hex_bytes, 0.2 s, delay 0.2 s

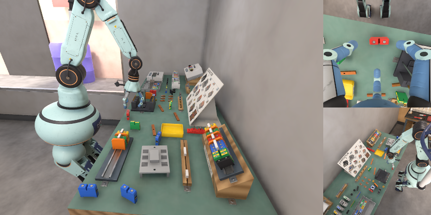R -184 406 879, -17 99 -3, 40 9 91, 89, tips 0 -53 147, 46 26 147, -45 26 146. Base. Camera 1328, 1 44 90, 100 -1 0

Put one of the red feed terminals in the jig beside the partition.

8008008008008008005DE800800800800800800800800800800800800
